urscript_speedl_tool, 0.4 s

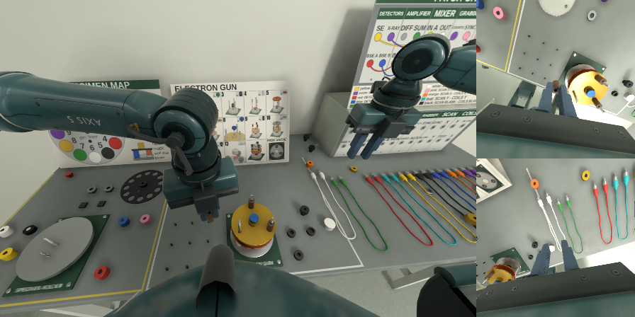R 301 273 316, 0 100 0, 100 0 -6, 23. L -59 310 176, 0 100 0, 96 0 28, 13. Base. Camera 465, 0 68 74, 100 0 0

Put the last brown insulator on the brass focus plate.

speedl(in_tool([0.000, 0.000, 0.000, 0.00, 0.00, 0.00]), a=5) # right
rq_move(201) # right
speedl(in_tool([-0.058, 0.115, -0.045, 0.00, 0.00, 0.00]), a=5) # left
rq_move(254) # left
set_base([0.000, 0.000, 0.000])
